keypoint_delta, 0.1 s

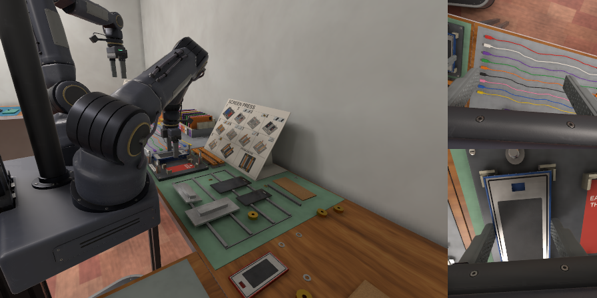R -222 366 913, 0 100 0, 55 0 -83, 71. L -495 43 1060, 0 100 0, -70 0 72, 110. Base. Camera 408, 1 35 94, 100 -4 0

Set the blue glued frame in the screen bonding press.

R501512500502500496496500505 L500500500500500500500500500 B500500500
